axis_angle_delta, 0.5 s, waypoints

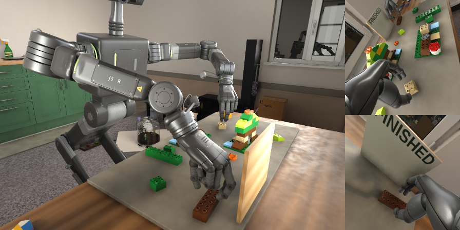R 690 -296 805, 0 0 -100, 100 10 0, 41, tips 15 19 124, 24 75 125, 6 75 125, -10 40 66, -21 39 59. L 497 190 806, 0 0 -100, -58 82 0, 42, tips 15 -18 124, 23 -75 125, 7 -75 125, -10 -40 66, -22 -39 60. Base. Camera 880 -691 1117, -57 76 -31, 80 60 1

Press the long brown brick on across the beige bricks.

right thumb: 0.0 0.0 0.0; index: 0.0 0.0 0.0; middle: 0.0 0.0 0.0; ring: 0.0 0.0 0.0; little: 0.0 0.0 0.0
left position: 0.0 0.1 -1.1; gripper: 4.1; thumb: 0.0 0.0 0.0; index: 0.0 0.1 0.0; middle: 0.0 0.0 0.0; ring: 0.0 -0.1 0.0; little: 0.1 0.0 0.0
base: 0.0 0.0 0.0
